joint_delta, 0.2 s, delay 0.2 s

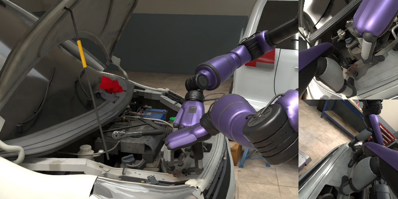R joints 55 32 -85 90 87 -43 -45, 627 -44 17, 1 7 -100, 0 100 7, 25, tips 32 45 196, 29 117 198, 11 76 130, -17 70 115, -37 68 104. L joints 47 33 -85 109 8 -74 82, 661 131 17, 6 -1 -100, -100 4 -6, 28, tips 27 -42 196, 29 -117 198, 11 -76 130, -17 -70 115, -37 -69 104. Torso joints 635. Camera 442 1545 726, 23 -93 -27, -97 -24 1

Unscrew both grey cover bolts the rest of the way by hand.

R504499506470540493452498t495502500i500500499m500501500r500500500l501500500 L492519499519488499506495t502495499i500501500m499500500r500500500l501500500
